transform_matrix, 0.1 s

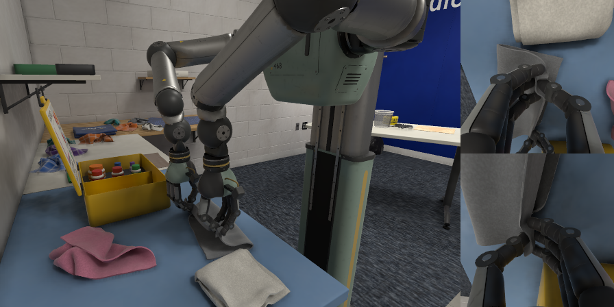R 427 -118 36, -4 0 -100, 98 18 -4, 3, tips 0 -19 144, 23 -4 145, 0 2 147, -23 -5 144. L 414 87 70, -3 1 -100, 100 -2 -3, 1, tips 0 10 145, 23 1 144, 0 -9 148, -23 1 145. Base. Camera 676 580 412, -49 -83 -28, -86 51 1
right matrix: -0.185 0.982 -0.041 0.427 0.983 0.185 0.000 -0.118 0.007 -0.040 -0.999 0.036; gripper: 0.003; thumb: 0.000 -0.019 0.144; index: 0.023 -0.004 0.145; middle: 0.000 0.002 0.147; ring: -0.023 -0.005 0.144
left matrix: 0.016 0.999 -0.034 0.414 1.000 -0.016 0.011 0.087 0.010 -0.035 -0.999 0.070; gripper: 0.001; thumb: 0.000 0.010 0.145; index: 0.023 0.001 0.144; middle: 0.000 -0.009 0.148; ring: -0.023 0.001 0.145
base: 0.000 0.000 0.000

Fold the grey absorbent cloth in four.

right matrix: -0.181 0.983 -0.041 0.429 0.984 0.181 0.000 -0.118 0.008 -0.040 -0.999 0.037; gripper: 0.000; thumb: 0.000 -0.013 0.142; index: 0.023 -0.001 0.145; middle: 0.000 -0.001 0.145; ring: -0.023 -0.001 0.145
left matrix: 0.016 0.999 -0.034 0.414 1.000 -0.015 0.011 0.087 0.010 -0.034 -0.999 0.070; gripper: 0.000; thumb: 0.000 0.000 0.140; index: 0.023 0.002 0.144; middle: 0.000 0.000 0.144; ring: -0.023 0.003 0.144
